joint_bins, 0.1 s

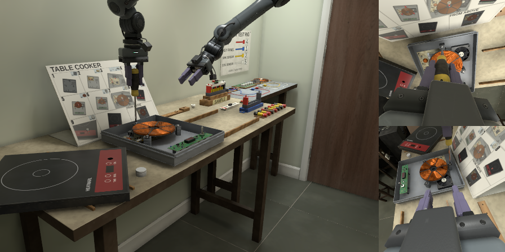R joints 48 12 -89 41 -26 31 29, 518 37 991, 6 84 -54, 100 -7 0, 46. L joints 54 17 -57 31 -66 -33 65, 582 264 1005, 0 0 -100, -35 -94 0, 31. Torso joints 731. Base. Camera -270 1019 1195, 59 -75 -30, -78 -62 2

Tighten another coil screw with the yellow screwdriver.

128 128 128 128 128 128 128 125 123 128 141 132 129 117 169 0 128 128 128 128
